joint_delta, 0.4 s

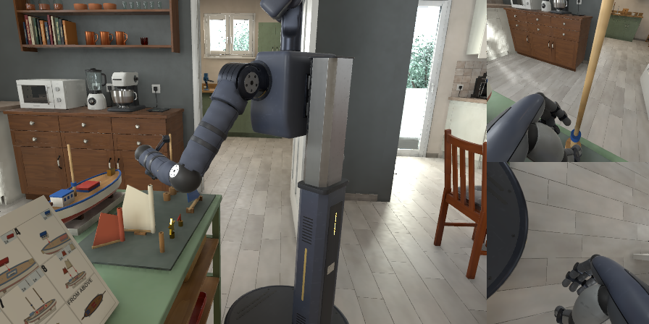R joints -14 9 -1 36 -1 -20 2, 89 -339 417, -56 -15 -81, 83 -6 -56, 31, tips 15 24 124, 21 70 125, 4 70 125, -12 70 122, -28 73 110. L joints 3 35 -8 96 72 -55 4, 494 217 839, -10 -64 -77, -99 15 0, 20, tips 15 -22 124, 15 -71 125, 7 -43 74, -10 -40 66, -22 -39 59. Torso joints 748. Base. Camera -662 956 1286, 67 -69 -27, -72 -70 1

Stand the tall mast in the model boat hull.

R500500500500500500500501t500500500i500500500m500500500r500501500l500500500 L498489490500485509504497t500497501i500504500m500500500r500500500l500500500 B500500500
